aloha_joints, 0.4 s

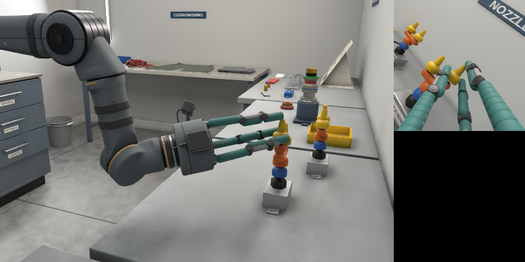R joints -27 115 82 86 118 108 -118, 364 -552 170, 50 -85 17, -10 14 99, 36. Torso joints 817. Camera -302 -646 369, 89 35 -30, 37 -93 1
[-0.471, 2.001, 1.433, 1.496, 2.051, 1.887, -2.054, 0.28, 0.817]

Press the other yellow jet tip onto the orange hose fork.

[-0.468, 1.998, 1.441, 1.488, 2.048, 1.888, -2.056, 0.00, 0.817]
